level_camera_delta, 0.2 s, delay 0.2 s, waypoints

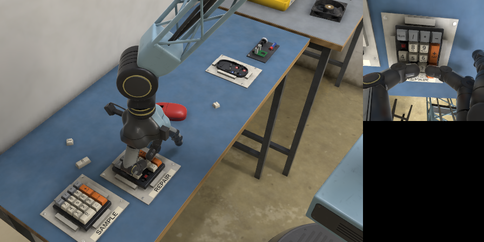R -80 743 594, 0 100 0, 53 0 85, 8, tips 0 -19 159, 30 100 174, 0 13 160, -30 100 174. Base. Camera 780, 1 71 70, 100 -1 0

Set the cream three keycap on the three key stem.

R500501500499499500504t500498500i500501500m500501500r500500500 B500500500
